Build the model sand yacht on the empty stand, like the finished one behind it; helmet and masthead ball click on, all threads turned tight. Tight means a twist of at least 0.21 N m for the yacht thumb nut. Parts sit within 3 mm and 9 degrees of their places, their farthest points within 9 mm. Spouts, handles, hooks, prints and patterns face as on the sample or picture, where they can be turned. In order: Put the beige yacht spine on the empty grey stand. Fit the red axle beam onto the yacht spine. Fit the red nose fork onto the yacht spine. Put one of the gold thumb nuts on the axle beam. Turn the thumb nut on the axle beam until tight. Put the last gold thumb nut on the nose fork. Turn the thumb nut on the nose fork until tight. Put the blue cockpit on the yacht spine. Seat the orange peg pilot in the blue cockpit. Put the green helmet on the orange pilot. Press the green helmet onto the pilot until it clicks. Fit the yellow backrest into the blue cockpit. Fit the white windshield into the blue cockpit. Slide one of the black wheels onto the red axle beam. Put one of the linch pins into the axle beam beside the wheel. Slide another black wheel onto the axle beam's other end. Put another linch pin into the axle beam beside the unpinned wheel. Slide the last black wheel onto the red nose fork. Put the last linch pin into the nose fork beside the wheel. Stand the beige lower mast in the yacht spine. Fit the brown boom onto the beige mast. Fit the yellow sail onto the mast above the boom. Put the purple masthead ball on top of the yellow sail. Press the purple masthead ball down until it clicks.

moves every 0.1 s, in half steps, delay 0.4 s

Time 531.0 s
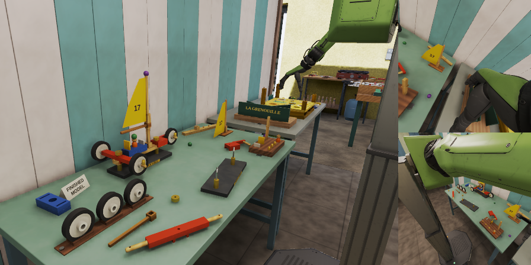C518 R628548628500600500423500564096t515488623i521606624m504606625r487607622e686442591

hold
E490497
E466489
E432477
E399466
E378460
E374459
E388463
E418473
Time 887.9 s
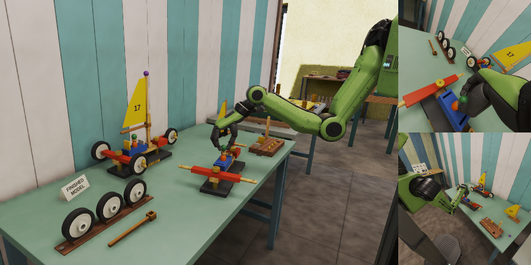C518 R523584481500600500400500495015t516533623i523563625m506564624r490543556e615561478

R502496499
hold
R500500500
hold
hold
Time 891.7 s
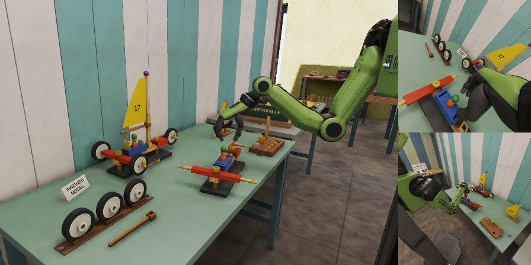C518 R527576484497600500400497498036t515521624i523572625m506573625r490540566e617563480

R582480519504508512500
R569480512503506510500
R553484507503504505500
R536490504502502504500
R519494502
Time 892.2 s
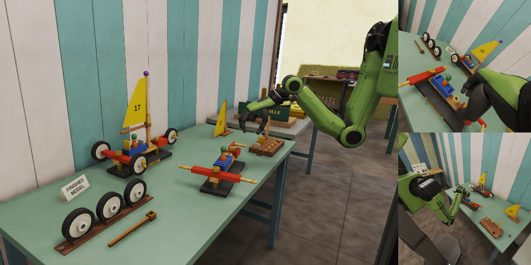C518 R552570494485599504402485512036t515521624i523572625m506573625r490540566e641569486

hold
hold
hold
hold
Rt500500501i500501500
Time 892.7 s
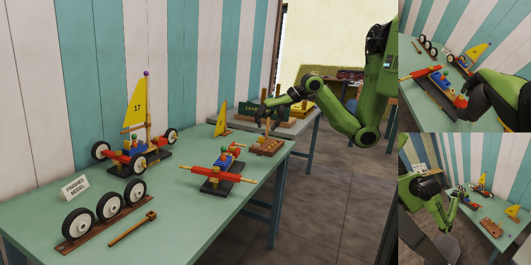C518 R564566496480598507403479515036t515521624i523572625m506573625r490540566e655570490

Rt515507501i501511501m500505502r500500501
Rt539525494i502533497m500525504r500499516
Rt551545478i503555484m500547499r497525547
Rt537559462i502553476m498561485r493577547
Rt503561455m498548479r493598517
Rt489540469m498527483r496575487
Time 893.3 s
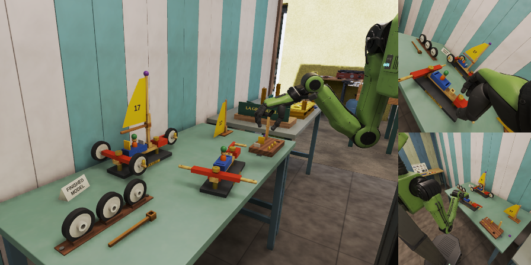C518 R564566496480598507403479515037t515521624i523573625m506573625r490540566e655570490

Ri500508492m500511491
Rt492505498m500508493r500510491
Rt495502500m500506494r500507493 B501500501
B509500509
B524501525
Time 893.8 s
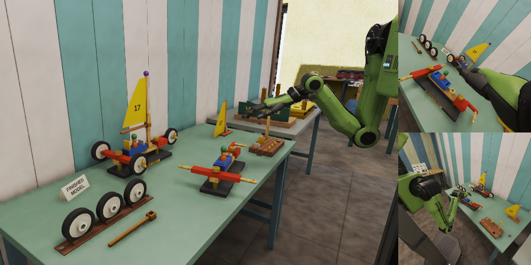C518 R564566496480598507403479515028t564598577i527638603m504645610r483632609e655570490

R493502499 B539501542
B550502552
R490504498 B554503557
B552503555
B542502543
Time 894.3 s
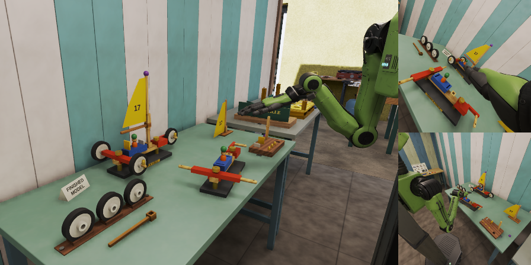C518 R560566493479598506403478512029t555604575i527643597m504653602r483645597e649570490

B528501527
hold
R509496504
hold
hold
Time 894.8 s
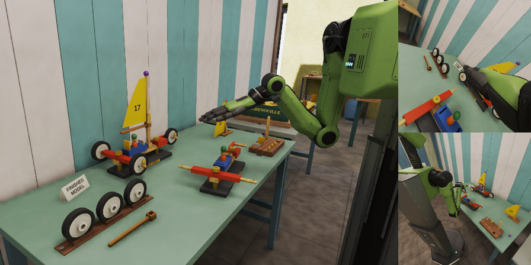C518 R523567472479598502402480493029t555604575i527643597m504653602r483645597e613570486

hold
hold
hold
hold
hold
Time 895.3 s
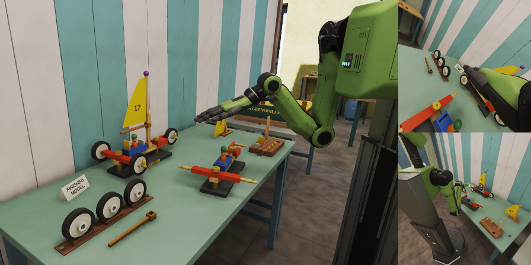C518 R522566471479598502403479491030t555604575i527643597m504653602r483645597e610570486

hold
R493508504500500502500
R489514507499502506500
R484524510498502511500
R478532513499502513500
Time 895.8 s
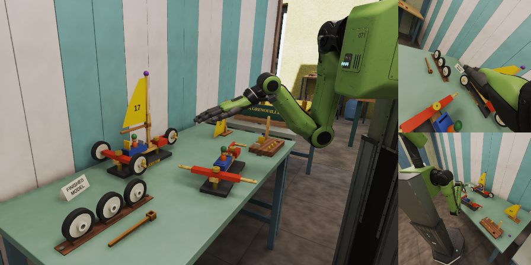C518 R521566471479598502403479491030t555604575i527643597m504653602r483645597e610570486

R477540516499502515500
R479544515498500517500
R483546516498500517500
R489548515495498515500
R494550516495498515500
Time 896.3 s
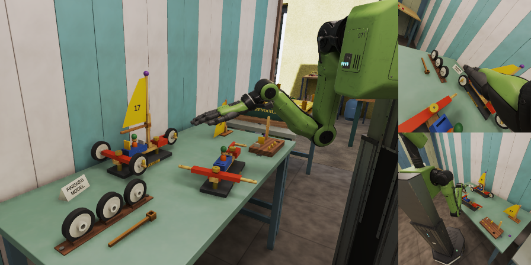C518 R518570472474597502404474492030t555604575i527643597m504653602r483645597e614569490

R497552515497498513500
R501552514496496511500
R502548510498496509500
R503542505497498507500
R503532503
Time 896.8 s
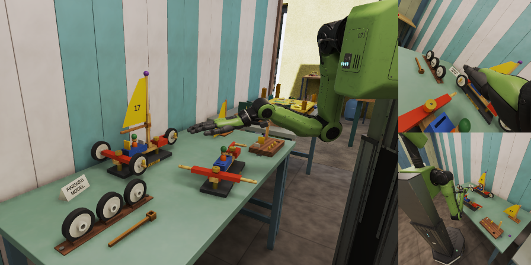C518 R513583476459591499409459493030t555604575i527643597m504653602r483645597e623567498

R502518501
hold
hold
hold
hold
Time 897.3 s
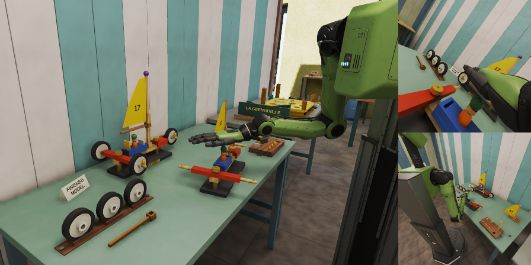C518 R513595479453588496412453492030t555604575i527643597m504653602r483645597e628565501

R500506498
R501512496
R501518498
R502520500
R502520500
R500518500
R500516500
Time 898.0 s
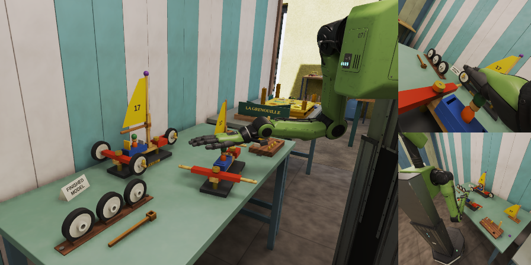C518 R513597478453588495412453492030t555604575i527643597m504653602r483645597e629565500

R500514500
R500510500
R500514500502500500500
R500518500
R500520502t500501500
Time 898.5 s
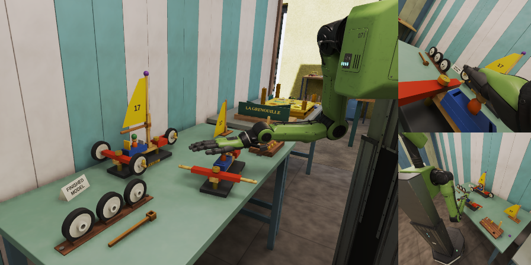C518 R513602478453588495412453492030t555604575i527643597m504653602r483645597e629566498

R500522502
Rt500500499
Rt501500499
Rt500500499
hold
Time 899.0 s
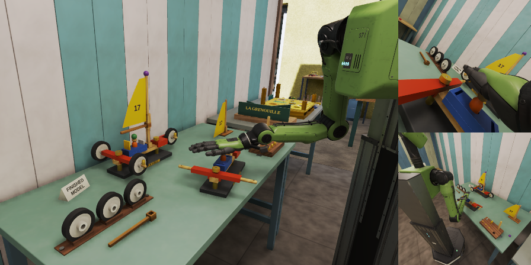C518 R513602478453588496412453491030t555604575i527643597m504653602r483645597e629566498

Rt500500501
hold
R497518505
R495512505
R495504505
R495496503
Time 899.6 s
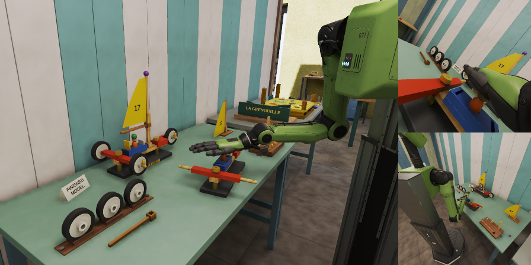C518 R514602478453588496412453491029t556604574i527643597m504653602r483645597e629566498

R497488503499500502500
R496478501
R498472500
R500474500
R500484500
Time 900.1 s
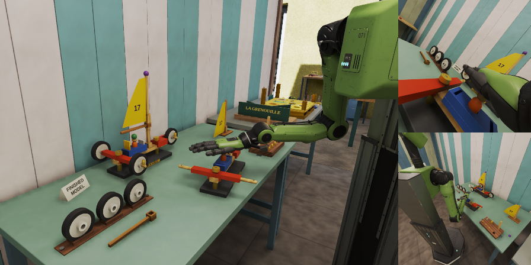C518 R514602478454589496412454491030t556604575i527643597m504653602r483645597e629566498

hold
hold
hold
R500482500
R494466499500502498500
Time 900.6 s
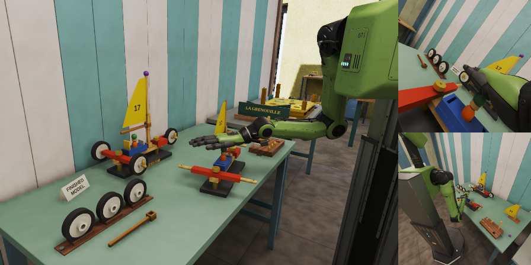C518 R514597478453588496412453492030t556604575i527643597m504653602r483645597e629565500

R467472500503504493500
R437492496505506486500
R412510486506508480500
R399520475505506476500
R400518460502500475500
